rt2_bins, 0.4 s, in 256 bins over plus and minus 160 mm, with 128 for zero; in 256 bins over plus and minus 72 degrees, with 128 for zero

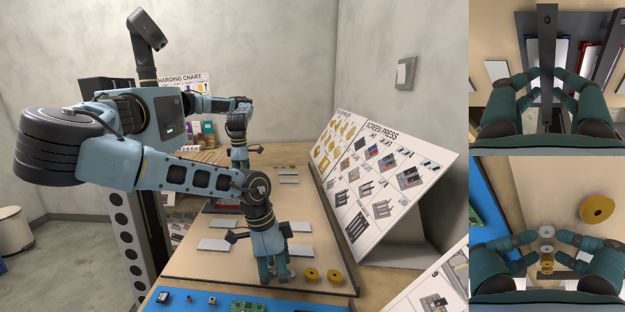R 490 -337 14, 26 0 -97, 0 100 0, 22, tips 19 -19 109, 19 19 109, -19 19 109, -19 -19 109. L 346 46 78, 0 0 -100, -1 -100 0, 17, tips 19 17 131, 19 -17 131, -19 -16 131, -19 17 131. Base. Camera 494 -720 410, -21 93 -29, 98 19 -9

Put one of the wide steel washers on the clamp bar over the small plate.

0 128 128 127 128 128 128 230 128 132 128 128 124 128 128 124 128 128 132 128 128 128 121 128 128 128 250 128 128 128 128 128 128 128 128 128 128 128 128 128 128 128
